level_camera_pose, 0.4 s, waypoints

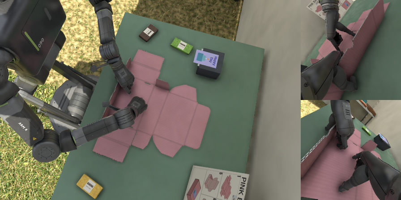R -37 1140 347, -1 100 0, 49 1 87, 71, tips 20 -11 124, 16 108 123, 6 44 75, -10 40 66, -21 39 60. L -97 1155 468, 1 100 -1, -61 1 79, 28, tips 16 -16 107, 16 -76 107, 6 -44 74, -10 -40 66, -21 -39 60. Base. Camera 1153, 3 94 33, 100 -3 0
R491785337499600500549501587071t500500500i500500500m500500500r500500500l500500500 L476789367501600499439501579028t500500500i500500500m500500500r500500500l500500500 B500500500

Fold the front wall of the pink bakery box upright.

R497787331500600500545500589056t487507501i499501499 L481790362500600501436499577032t501499500i499494503
